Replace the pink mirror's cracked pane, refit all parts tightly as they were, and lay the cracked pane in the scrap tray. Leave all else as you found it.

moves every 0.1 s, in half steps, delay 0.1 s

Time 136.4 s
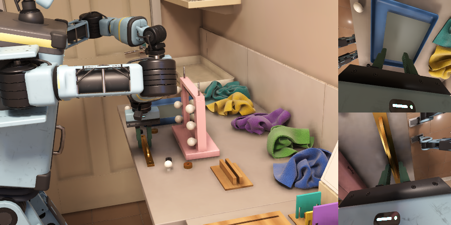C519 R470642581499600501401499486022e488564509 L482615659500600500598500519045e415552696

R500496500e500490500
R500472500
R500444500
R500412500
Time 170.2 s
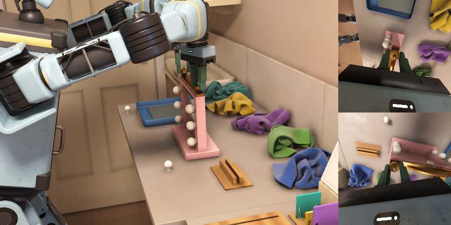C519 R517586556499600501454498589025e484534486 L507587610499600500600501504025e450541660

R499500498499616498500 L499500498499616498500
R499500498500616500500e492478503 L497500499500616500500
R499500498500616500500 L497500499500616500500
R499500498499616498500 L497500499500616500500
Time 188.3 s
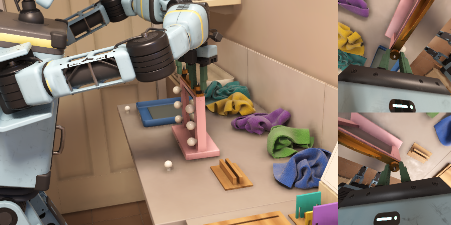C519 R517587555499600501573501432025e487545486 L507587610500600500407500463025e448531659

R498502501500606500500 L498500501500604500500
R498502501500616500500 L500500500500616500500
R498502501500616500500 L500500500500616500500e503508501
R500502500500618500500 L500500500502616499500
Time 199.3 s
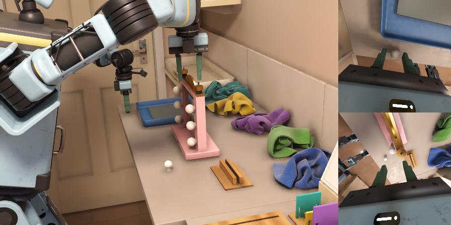C519 R506578547500600501600500506044e476521476 L446641672499600500514500401044e380566705

R436574450501452502500e491532433
R455600467499450503500 L501500502
R470610479498450501500
R475616483500450500500
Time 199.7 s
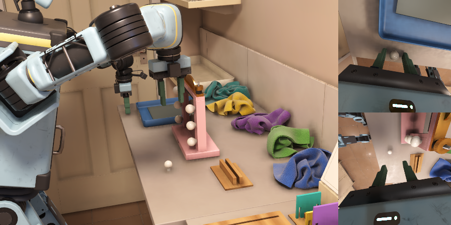C519 R495595539500600501593500537044e475527466 L446641672499600500514501401044e380566705

R477612486500454500500 L500500500
R483608487500460500500
R487594491500468500500e513540501
R492572495500478500500
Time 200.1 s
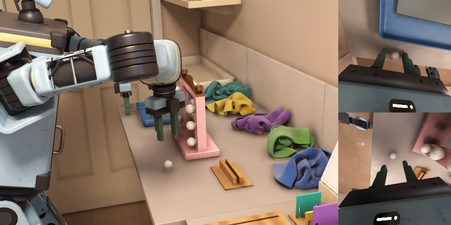C519 R491621536500600501574500567044e479542464 L446641672499600500514501401044e380566705

R497544499500490500500
R500518500
hold
hold
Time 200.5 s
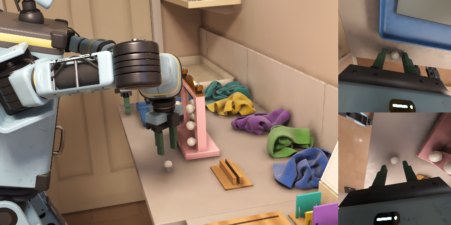C519 R490627536500600501571499571044e480545465 L446641672499600500514501401044e380566705

L500500500500500500460
L500500500500500500460
L500500500500500500463
hold
R500504500 L500498500
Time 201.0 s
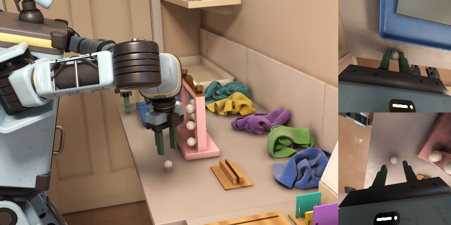C519 R490627536500600501571500571044e480545465 L446641672499600500514501401022e380566705

R500528500 L500478500
R500554500 L500452500
R499562498 L500422500
R499556498500498500500 L502400499
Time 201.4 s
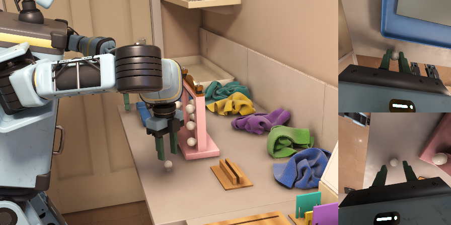C519 R490633536500600501571500570044e481548466 L446636672500600500514501401022e379565705

R500532500 L508390490e506476501
R500510500 L518388479e524474501
L537398461498502501500e560478498
L555414444e586476494
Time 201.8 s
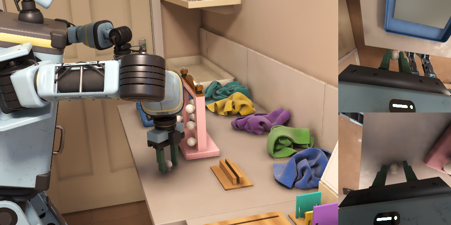C519 R490641536500600501570500571044e482552467 L449610669500600500514500401022e384559705

L566428433
L574434426500502500500
L574444423
L574442423
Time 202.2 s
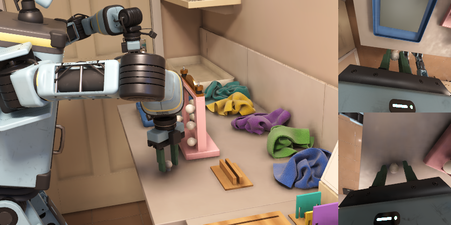C519 R490641536500600501570500571044e482552467 L462595656499600500512500401022e402554702

R500500500 L574442423
L574442423499502498500e594458439
L575444424e583452434
L576448422e575444427
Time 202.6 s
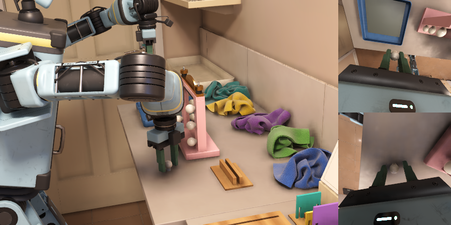C519 R490641536500600501570500571044e482552467 L478583639499600500512500401022e425547690

Re500494500 L578458421500502500500e571452418
L580468417e571468410
L579482420
L573502428
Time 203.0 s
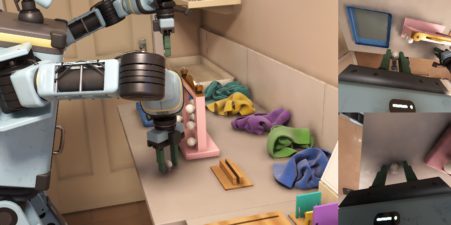C519 R490641536500600501570500571044e482552467 L495573621499600500511500401022e441537672

L549516450
L525528475
L508524495
hold
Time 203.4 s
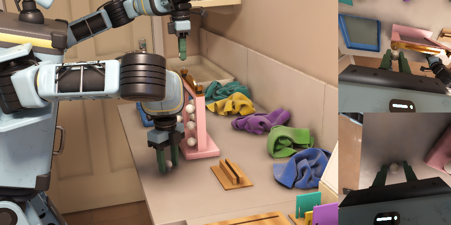C519 R490641536500600501570500571044e483552467 L507575610499600500511500401022e450537658

hold
hold
R500500500500500500460
R500500500500500500460
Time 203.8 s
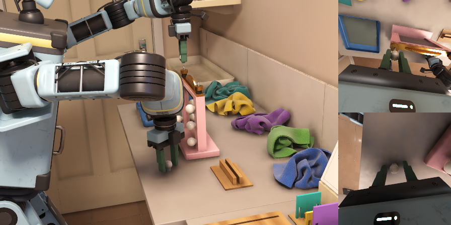C519 R490641536500600501570500571044e483552467 L507577610499600500511500401022e450538659

R500500500500500500462
hold
R500498500
R500478500 L502506499
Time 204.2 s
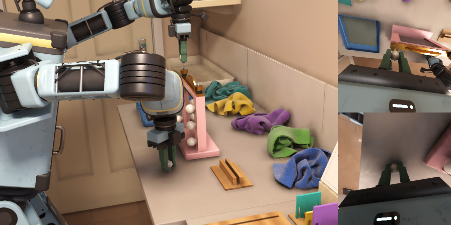C519 R490641536500600501570500571022e483552467 L507577610499600500511500401022e450538659

R500450500 L502514499
R500420500500504500500 L502516499
R500396500500506500500e482444486 L500514500
R504382502500508500500e479436489 L500512500
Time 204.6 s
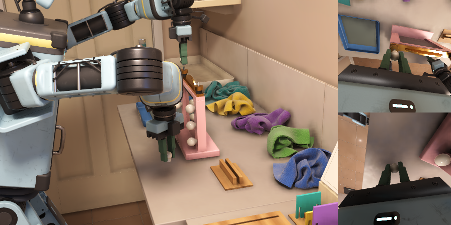C519 R490627536500600501572499570021e480543464 L507579610499600500510500401022e451540659

R506378506498510501500e481440496 L500510500
R513378509499512503500e483448499
R520380513500510500500e485448510 L500502500
R526382519500510500500e488450519 L500500500
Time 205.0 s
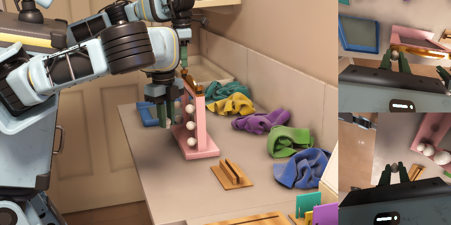C519 R492600537499600501577500564021e475531463 L507581610499600500511500401022e451540659

R534384524500510500500e491450531
R549398537500510500500e501458551
R565416551500510500500
R576452561500508500500
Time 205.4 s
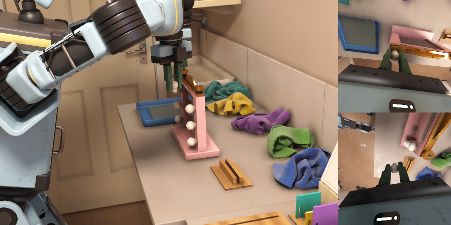C519 R500578542499600501581500559021e475523470 L507581610499600500511500401022e451540659

R580486563499506498500
R559514546
R531528523
R511524507
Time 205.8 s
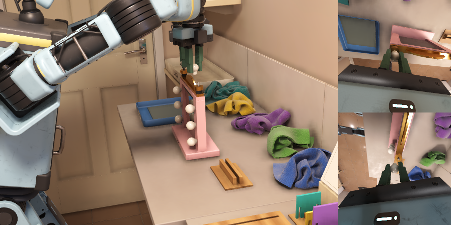C519 R516574555499600501583501555021e480524488 L507581610499600500510500401022e451540659

R506510501
hold
R500502500
hold
